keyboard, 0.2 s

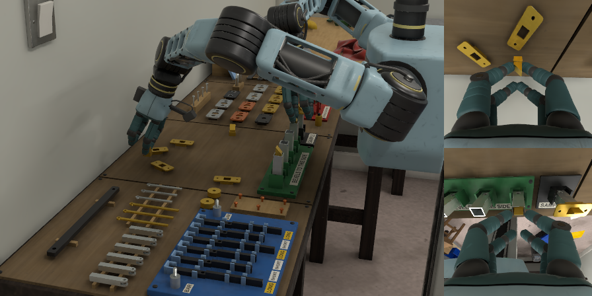R 194 471 1419, 22 97 -6, 28 0 96, 19, tips 18 -16 131, 19 19 131, -19 12 129, -19 -11 129. L -171 522 1338, -35 93 8, -22 -1 -98, 6, tips 19 11 131, 19 -12 131, -19 -7 128, -19 5 128. Base. Camera 573, 1 37 93, 100 -2 0

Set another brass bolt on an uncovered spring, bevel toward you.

R> a14 r9 w6 e4 z4 index 0 -2 0 middle 0 2 0 ring 0 -1 0 L> d41 r16 s1 e15 x6
